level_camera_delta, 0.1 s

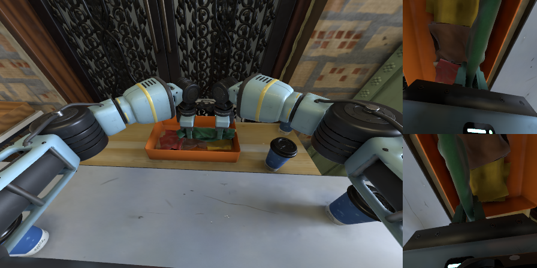R 78 417 413, 0 100 0, 8 0 100, 16. L -51 422 421, 0 100 1, -8 1 -100, 16. Base. Head 3 45. Camera 513, 0 71 71, 100 0 0

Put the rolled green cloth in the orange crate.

R500500500500500500499 L500500500500500500499 B500500500
